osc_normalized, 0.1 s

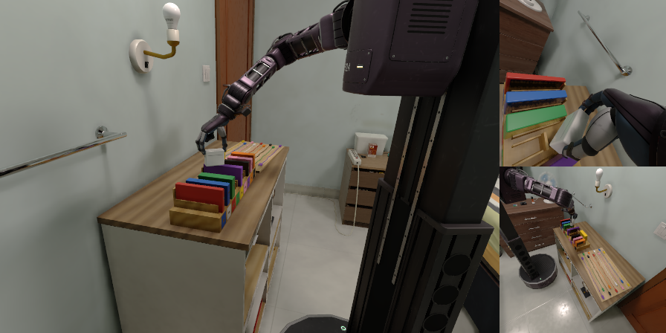R 438 -264 968, 0 0 -100, 93 36 0, 56, tips 13 1 105, 20 70 105, 5 70 105, -9 35 47, -18 35 42. Base. Camera 363 558 1214, -5 -94 -34, -100 5 3

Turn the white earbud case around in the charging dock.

[-0.021, 0.008, 0.004, 0.002, -0.012, 0.156, -0.03, 0.000, 0.000, 0.000, 0.000, 0.000, 0.000, 0.000, 0.000, 0.000, 0.000, 0.000, 0.000, 0.000, 0.000, 0.000, 0.000, 0.000, 0.000]
